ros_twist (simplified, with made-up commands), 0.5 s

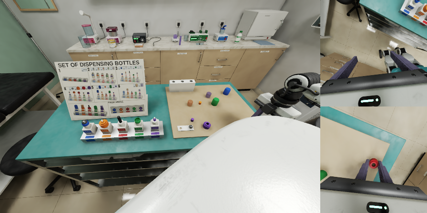R 103 -609 24, 0 0 -100, -94 35 0, 34. L 330 310 250, 0 0 -100, 0 -100 0, 128. Base. Head -36 46. Camera 135 -47 482, 56 -41 -72, -59 -81 0

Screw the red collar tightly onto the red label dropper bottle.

right_twist: {linear: {x: 0.035, y: 0.051, z: 0.051}, angular: {x: 0.00, y: 0.00, z: 0.22}}
right_gripper: {position: 0.030}
left_twist: {linear: {x: 0.000, y: 0.000, z: 0.000}, angular: {x: 0.00, y: 0.00, z: 0.00}}
left_gripper: {position: 0.128}
cmd_vel: {linear: {x: 0.000, y: 0.000}, angular: {z: 0.000}}
head: {pan: 0.00, tilt: 0.00}
